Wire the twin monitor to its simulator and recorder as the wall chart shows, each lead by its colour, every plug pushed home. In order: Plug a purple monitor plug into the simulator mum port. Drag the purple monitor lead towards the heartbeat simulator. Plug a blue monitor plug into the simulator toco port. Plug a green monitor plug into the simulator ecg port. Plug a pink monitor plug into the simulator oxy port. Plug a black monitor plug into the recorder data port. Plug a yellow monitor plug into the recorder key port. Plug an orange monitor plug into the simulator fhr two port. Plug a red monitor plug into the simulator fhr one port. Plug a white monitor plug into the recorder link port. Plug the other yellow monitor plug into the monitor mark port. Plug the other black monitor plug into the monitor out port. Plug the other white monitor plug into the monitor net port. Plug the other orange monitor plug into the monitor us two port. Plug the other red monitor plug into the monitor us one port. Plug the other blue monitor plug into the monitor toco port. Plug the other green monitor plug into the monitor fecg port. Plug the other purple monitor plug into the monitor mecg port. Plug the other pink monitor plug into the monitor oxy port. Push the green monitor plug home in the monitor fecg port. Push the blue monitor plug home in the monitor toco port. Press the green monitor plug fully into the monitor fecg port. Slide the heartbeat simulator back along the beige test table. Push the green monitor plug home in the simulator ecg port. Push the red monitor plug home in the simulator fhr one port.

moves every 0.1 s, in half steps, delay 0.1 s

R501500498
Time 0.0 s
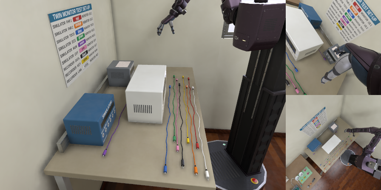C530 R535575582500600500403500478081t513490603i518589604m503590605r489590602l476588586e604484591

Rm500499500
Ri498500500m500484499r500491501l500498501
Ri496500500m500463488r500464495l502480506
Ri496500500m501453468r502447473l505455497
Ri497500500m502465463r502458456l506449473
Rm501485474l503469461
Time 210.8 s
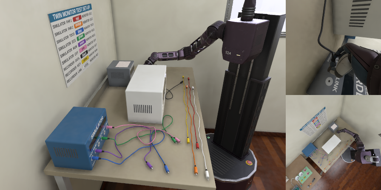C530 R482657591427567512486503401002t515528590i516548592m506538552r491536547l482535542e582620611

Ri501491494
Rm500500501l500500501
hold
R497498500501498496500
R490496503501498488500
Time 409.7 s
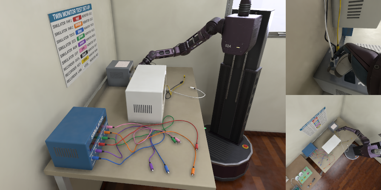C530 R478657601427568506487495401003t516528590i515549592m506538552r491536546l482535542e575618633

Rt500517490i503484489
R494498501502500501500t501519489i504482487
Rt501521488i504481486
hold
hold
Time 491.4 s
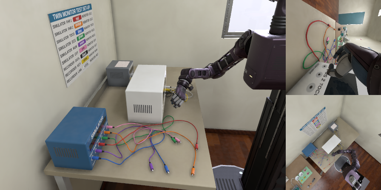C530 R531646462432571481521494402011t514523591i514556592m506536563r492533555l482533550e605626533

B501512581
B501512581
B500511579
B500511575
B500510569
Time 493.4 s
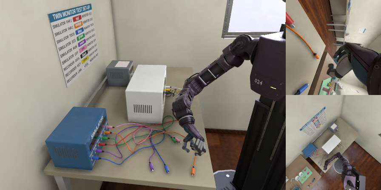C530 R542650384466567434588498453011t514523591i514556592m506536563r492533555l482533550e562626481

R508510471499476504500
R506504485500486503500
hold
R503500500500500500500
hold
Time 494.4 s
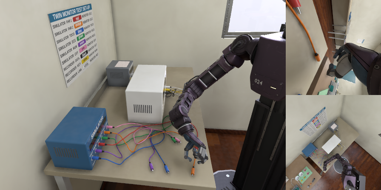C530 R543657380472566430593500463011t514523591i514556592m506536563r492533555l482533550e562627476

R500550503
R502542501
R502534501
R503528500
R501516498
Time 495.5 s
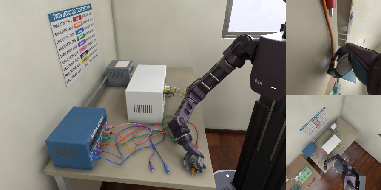C530 R543668380472566430593500463006t514526590i515553591m506536563r492533555l482533550e565630474

Ri500495500
Rt500501500
Rt501501499i501497498m500500499
Rt501509495i502490494m500500498r500501498l501500498
Rt503516490i504484489m500500497r500500497
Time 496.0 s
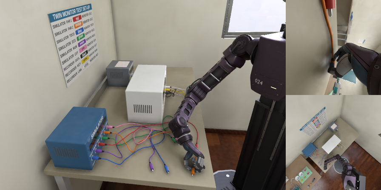C530 R543668380472566430593500463003t514527590i515550591m506536562r492533555l482533550e565630474

Rt503517490i504483489m500500497
R500498500t503519489i504481488m500500497r500500498l501500498
R500482500m500500497r500500498
R500462500r500500498l500500498
R502438501500502500500t502515491i503485490m500500497r500500498l500500498
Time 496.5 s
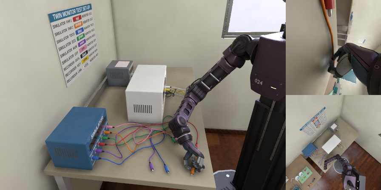C530 R543666381472566430593500463002t515528590i516549592m506536557r492533551l483533547e564629475

R502426511498508499500t501510494i502489493r500500498
R501434537495524494500t500508496i501491495m500500497r500500498l500500498
R499452563488538489500t501510495i502490494r500501498
R499470578486548488500t501512494i502488493m500501498l500501499
R498482582486552485500t502514492i503487491l500501499
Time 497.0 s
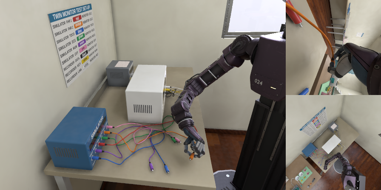C530 R542651390462564433584493445002t515528590i516549592m506536554r492534548l482533544e568626492

R497486581486552485500t502515492i501485490m500501499r499501499
R498488582488552486500t503516491i500484488l500501499
R499490588488552489500t504518489i503482486e581482579
R498492596490552490500r500501499e594482574
R500498608493550493500e603476568
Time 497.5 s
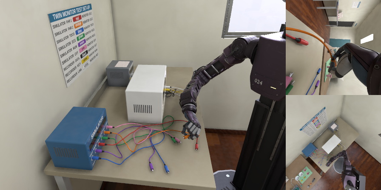C530 R540647413442563449549477416002t514529590i515549592m506538552r491535547l482535543e587622514

R501502616496548495500r500501500e607470564
R504508623504544498500e604460557
R502512624509538501500e598456545
R499514622516536502500
R493514620524536500500
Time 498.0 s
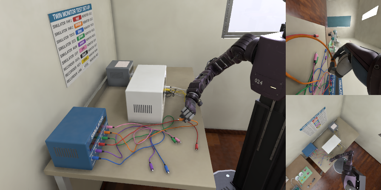C530 R540648444429565474514476404002t514529590i515549592m506538552r491536547l482535543e612612528

R488512617533536499500
R484512606537534499500
R473524579530526499500
R463536552520518499500
R463538528e483524486
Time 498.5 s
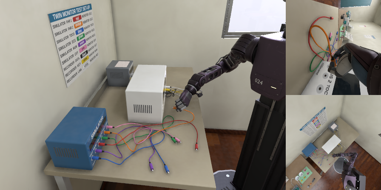C530 R535652471427567509488501401002t515529590i515549592m506538552r491536547l482535543e622613526

R472530512506504499500e481518492
R486516502t503517491i504483488e488508496
Rt502512494i503487492r500501499
R500500497t501508496i502491494m500501499l500501499
Rm500501500
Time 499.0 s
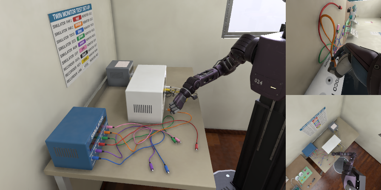C530 R530657474427567514485504401002t515528590i515549592m506538552r491536547l482535543e620615524

hold
R500500497499498492500l500500501
R500498497498496486500
R497498498497494480500
R497498498495492479500
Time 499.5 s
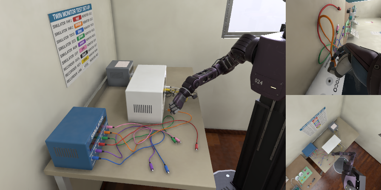C530 R530657474432572512487504401003t515528590i516549591m506539552r492537546l481536543e615612528

R497498498497494480500
R498498496498496486500
R498500496499498492500
R500500497
hold
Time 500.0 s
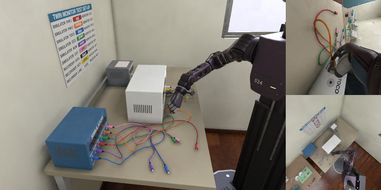C530 R530658473441580507491503400003t515528590i516549591m506539552r492537546l481536543e608607531

hold
hold
hold
R499500494
hold
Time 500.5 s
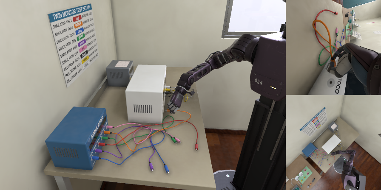C530 R530658473441580507491503400003t515528590i516549591m506539552r492537546l481536543e608607531

hold
hold
R493500503502506504500
R488498506503510507500
R488498504501508506500
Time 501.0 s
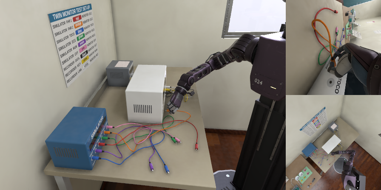C530 R529657474439579510488503401003t515528590i516549591m506539552r492537546l481536543e609609529

R488500496
R487504494
R489504495502500501500
R491502499
R494498501t500509496m500499500
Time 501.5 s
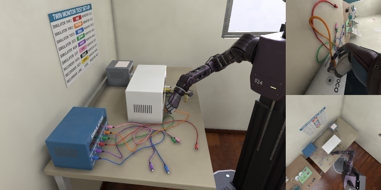C530 R526658474438578511486503401003t516528590i516548591m506539552r492537546l481536543e608611528

R493498503t500511495i501489493r500500501
R492498501t501513494i502487492
Rt501515492i501486490
R494500498t501517491i500485489
Rt502519489i503482487
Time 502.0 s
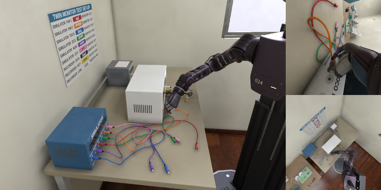C530 R525658474438578511487503401002t516528590i516548591m506538552r492537547l481536543e607610529

R494500501i504483488
hold
R493500503501500508500
R492500504503498517500
R492498504504498522500
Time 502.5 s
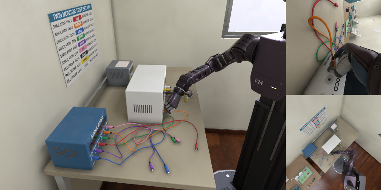C530 R525658474434575511487503401002t516529589i515549591m506538552r492537547l481536543e609611528

R490498503505500521500
R489498502516500512500t501517491i504482487
R489498502530500502500
R489498502540500496500
R487496501541500495500e472524480
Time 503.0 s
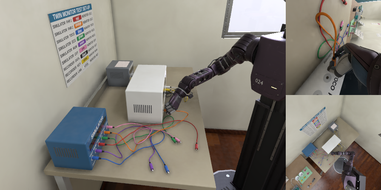C530 R525658475429567523488520403001t517530589i516549591m506538552r492537547l481536543e610616524

R487496501541502495500e464520482
R487496501535502495500e463514486
R488496499507500500500t500515491i503484490e487502498
R488494499479500505500
R489494502465500507500
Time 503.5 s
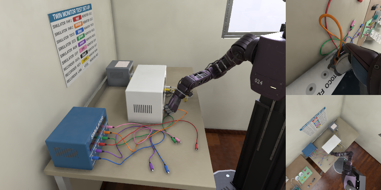C530 R524658475431565532488534407000t518534588i517543589m506538551r492537547l481536543e607619522

R486494502463500508500t500515490i503485491
R486494502463500508500
R486492502463500508500t499516489i503485489
R489492502475502507500t500517489i504484489
R493492500
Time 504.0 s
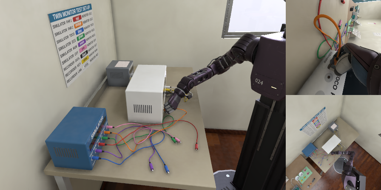C530 R523658475428568513487505401000t518534589i517542590m505538551r492537547l481536543e611614526

R495494497t500518488
R498494496i504484487
Rt500519487
hold
hold
R498492499t500516489i503486489m500500502r500499500l501499500
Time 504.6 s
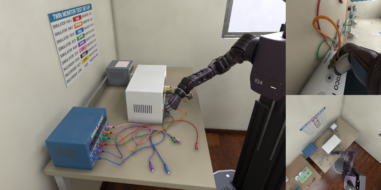C530 R524658475427568513486504401000t518534590i516542590m505538552r492537547l481536543e612614526

R500492500t498506495i501496495m500499504r500498502l500500501
Rt497494500i499508500m500500506r500498506l501499503
Rt496489502i498513501m500499506r500498507l500498504
R500482497t496488502i498513502m500499506
R502470497t497492500i498509500m500500506
R512460496t499498499i499503500m500500504r500500502l501500501
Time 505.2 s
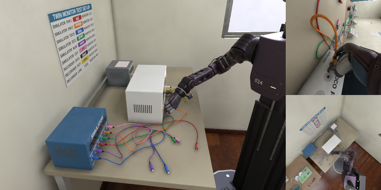C530 R524656475427567512487504401010t514524592i515555592m505536559r492534554l481533547e613613527

R518454496i500499500r500500501l501500501
R522460493t501502500l501500501
R521470495t501501500l500500501
R512482496i500499500l500500502
R505494496
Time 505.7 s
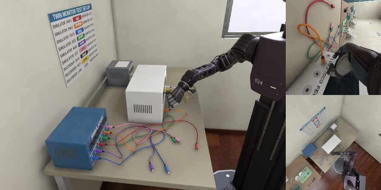C530 R529646474427567512487504401010t514524591i515555592m505537562r492534555l482533549e617610528

hold
hold
R499514494511500498500t500501500
R500528493524500497500t500503499i501496499m500500499e493534478
R501538491526502499500t500502500i500498500m499500500e495540472
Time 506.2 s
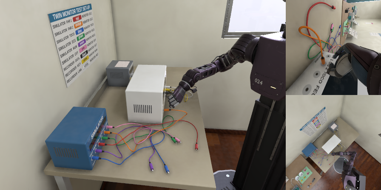C530 R529649474428567518487512402008t515525590i515554592m505537562r492534555l482533550e616614526

R501540491520502499500t500504498i500495498m500500499r500500499l500500499e499532474
R501538496513500499500t500499500i499500500m500500501r500501500l500499500
R501530498t500499501i500501501r500501500
R501516498i500502501r500500501l500500501
hold
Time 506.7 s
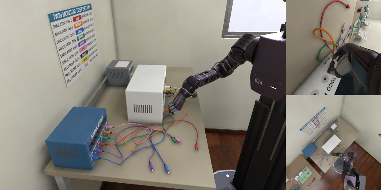C530 R529657473428565524486521403006t515526591i515553592m505536562r492534555l482532550e616618522

R500500497
hold
Rt500506500i500495500
hold
Rt500502500i500495500
Rt500497500i501495500
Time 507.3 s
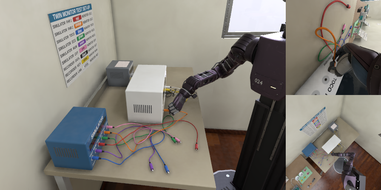C530 R529657473428565524486521403000t515530591i515549592m505536563r492534556l482533550e616618522

Ri501495500
Ri501495500
Rt500503499i500498499r500500499
Rt500507497i500496497m500500498r500500498l501500498
Rm500500497r500500497
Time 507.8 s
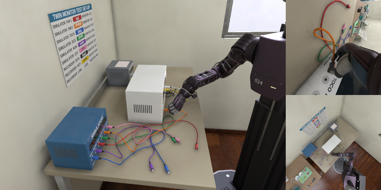C530 R529657473428565524486521403000t515529590i516544592m505536562r492534555l482533550e616618522

R496500499t500506498l501500498
R493500503i501496498m500500497r500500498l501500498
R492500501493500503500r500500498l500500498
R489500502489500502500t500506498i501495497m500500497r500500498l500500498
R487500501503500500500t501507498i501494497r500500498l500500498
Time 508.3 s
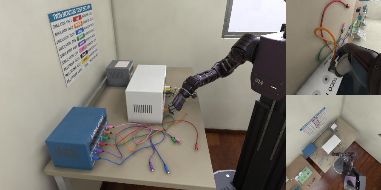C530 R529657474427565522486517402000t515531589i516544591m505537558r492534552l482533547e616617523

R484502501517500497500t500507497i501493496m500500497r500500498
R483500500504502501500t500508497i501492496r500500498l500500498
R483500500488502504500t500509496i501491495m500500498r500500498
R483500503492500501500m500500498r500501498l500501498
R483502503506500499500m500501498
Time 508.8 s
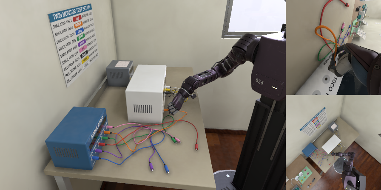C530 R528657474428566522486517403000t516533588i518543590m505537554r492534549l482533544e615617523

R482502502510500500500i499493496
hold
R487502501t500506498r499501499l500501500
hold
R493494495t500507498i500493497
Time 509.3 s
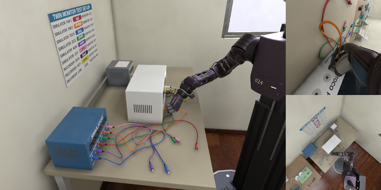C530 R526658475428565525486521403000t516534588i518542590m505538553r491535547l482535543e613618523

R497490493r500501499
R499492494t500508497
Ri502492495
R500498497t501509496i502491494
R503496495
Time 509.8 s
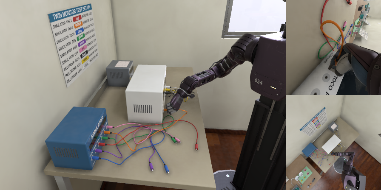C530 R526657474428565525486521403000t516534589i516542591m505538553r492536547l482535543e613618523

R506496495
R508498496
R506498495t501510495
hold
hold
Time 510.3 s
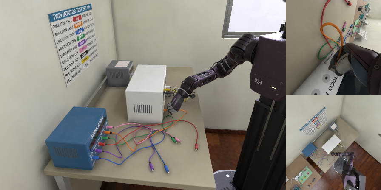C530 R527657474428565525486521403000t515534590i516542592m505538553r492536547l482535543e614618523

R502498497i502490493
hold
R501498498t500505497i501495496m500500502r500500501l500500501
R499498502t499498499i499504498m500500505r500499503l501498503
Rt499493501i499510500m500499508r500498507l501498506
R498496499t499492501i499510500m500499507r500499505
R500484497i499509500m500500506
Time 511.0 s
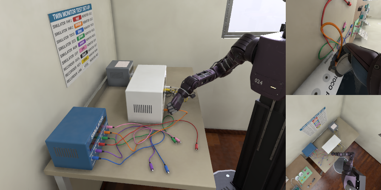C530 R527657475428565525486521403002t515529590i516549592m505537559r492534553l482533548e614618523

R501470498i499506500m500500505r500500502e501496506
R510460497m500500504l500500501e505492506
R518458496i500499500m500500501r500500502
R522460493i500498500
R521468495i500497500m500500499r500500501
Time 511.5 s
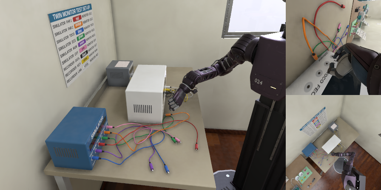C530 R530648474428565525486521403007t514526590i515554592m505537563r492534555l482533550e616615525

R512482496
Ri500499500
R500500497
hold
hold
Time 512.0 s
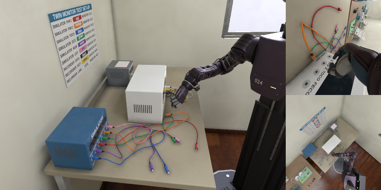C530 R532645474428565525486521403006t514526590i515552592m505536563r492534555l482533550e617615525

hold
hold
hold
hold
hold
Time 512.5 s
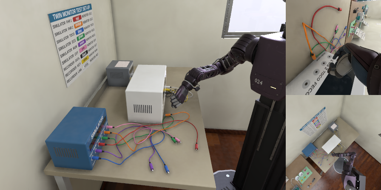C530 R532645474428565525486521403006t514526590i515552592m505536563r492534555l482533550e617615525

R496514499494498501500t500497500i500503500
R492530504488494504500
R488546506480492503500t500498500
R486556510476492503500
R486558510478492504500
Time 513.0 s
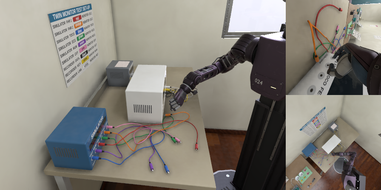C530 R529654475426566513490509401010t514524590i515555592m505536563r492534555l482533550e617611528

R489554509483494503500
R494542505489496502500
R497534500
R500528500
R501522498
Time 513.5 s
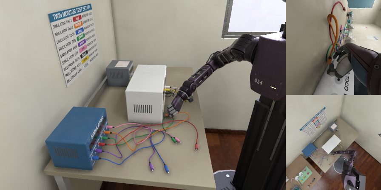C530 R528665476425565505493499400010t514524590i515555592m505536563r492534555l482533550e610606531

R501512498
R500504497
hold
hold
R500498497500498493500
R500496497502496484500
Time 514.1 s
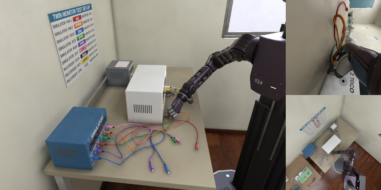C530 R528667476425566505493500400010t514524590i515555592m505536563r492534555l482533550e608605532

R500496497501496478500e461468514
R498496496500496476500
R500498497498496479500
R500498497500498483500
hold
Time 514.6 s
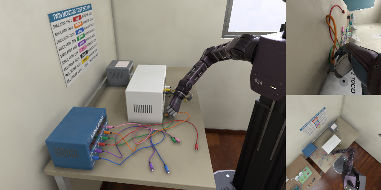C530 R528667476438578502497500400010t514524590i515555592m505536563r492534555l482533550e597596535

hold
hold
hold
Rt500505500i500495500
hold
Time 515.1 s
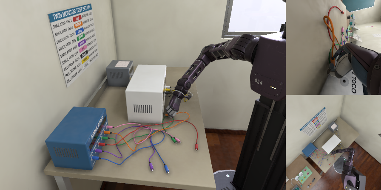C530 R528666476440580502497501400008t514524590i515554592m505536563r492534555l482533550e597596535

Ri500495500
Ri501495500
Rt501500499i501496498
Rt501508495i502490494m500500498r500500498l500500498
Rt502516490i503485489m500500497
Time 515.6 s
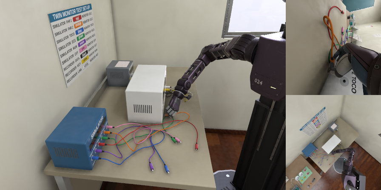C530 R528666476440580502497501400003t515527590i515549591m505536562r492534555l482533550e597596535

Rt503518489i504484488r500500497l501500498
R501496498t503520488i504481487m500500497l501501498
R504482498m500500497r500500498
R507468493500500503500r500500498l500500498
R512462486502506514500m500500497r500500498l500500498
